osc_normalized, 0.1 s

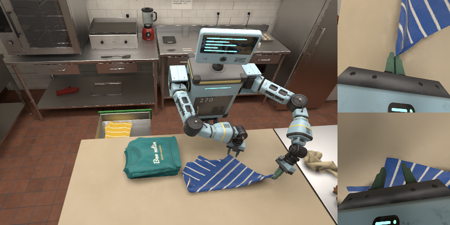R 368 104 865, 1 0 -100, 44 90 1, 43. L 573 299 887, 23 -44 -87, -96 2 -26, 2. Base. Camera 1169 -465 2004, -74 11 -67, 12 99 3

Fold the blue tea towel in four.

[0.001, 0.005, -0.004, 0.005, 0.003, -0.111, 0.21, 0.000, 0.000, 0.000, 0.000, 0.000, 0.000, 0.95, 0.000, 0.000, 0.000]
